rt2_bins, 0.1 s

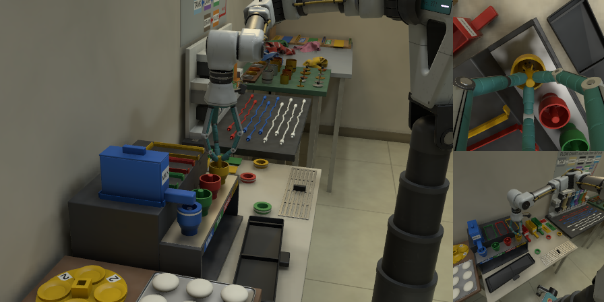R 517 -160 217, 0 0 -100, -9 100 0, 8, tips 0 -8 199, 10 7 199, -9 6 199. Base. Camera 765 1079 742, -20 -91 -37, -98 20 3

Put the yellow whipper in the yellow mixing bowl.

0 128 127 127 127 128 129 255 128 128 128 128 128 128 128 128 128 128 128 128
